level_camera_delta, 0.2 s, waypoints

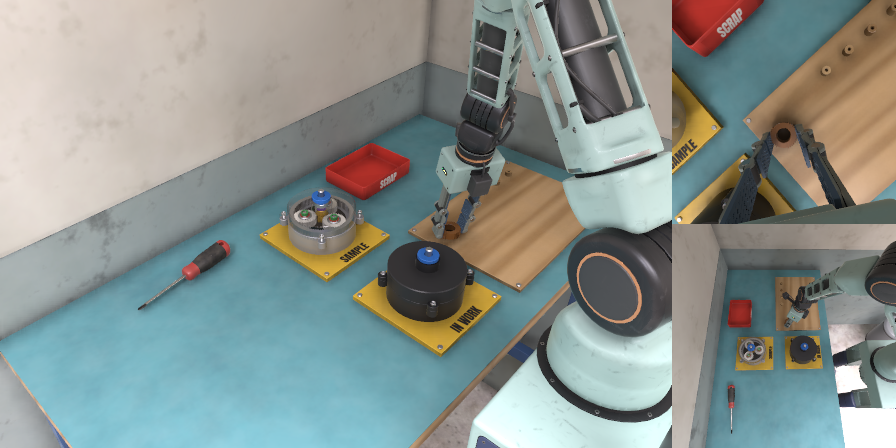R 215 683 902, -7 98 21, 95 0 32, 39. Base. Camera 1583, -1 60 80, 100 1 0

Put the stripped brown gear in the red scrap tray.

R494481508500500500491 B500501500
